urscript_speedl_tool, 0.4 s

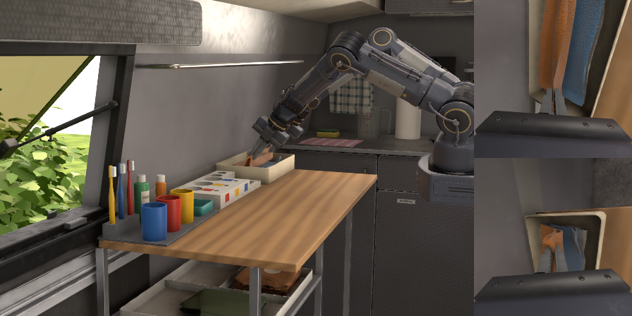R 118 325 2243, -55 81 20, 76 59 -28, 8. L 56 324 2074, -56 80 21, 75 60 -28, 4. Base. Camera 1239, 0 16 99, 100 0 0

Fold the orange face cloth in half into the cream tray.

speedl(in_tool([-0.002, 0.066, 0.009, -0.16, -0.01, 0.00]), a=5) # right
rq_move(241) # right
speedl(in_tool([0.002, 0.065, 0.009, -0.17, -0.01, 0.00]), a=5) # left
rq_move(255) # left
set_base([0.000, 0.000, 0.000])
